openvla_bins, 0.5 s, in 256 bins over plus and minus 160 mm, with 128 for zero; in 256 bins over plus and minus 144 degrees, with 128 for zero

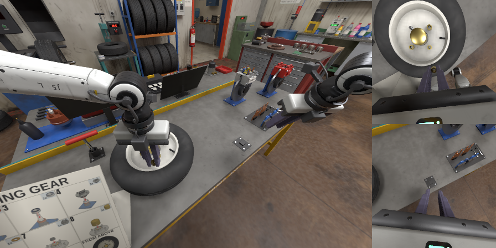R 339 1 475, 0 38 93, 100 -1 0, 27. L -109 127 416, 0 74 67, 100 0 -1, 16. Base. Head 0 43. Camera 1364, 0 -73 -68

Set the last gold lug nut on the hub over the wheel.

128 128 128 128 128 128 54 91 70 191 128 121 121 0 128 128 128 128 128
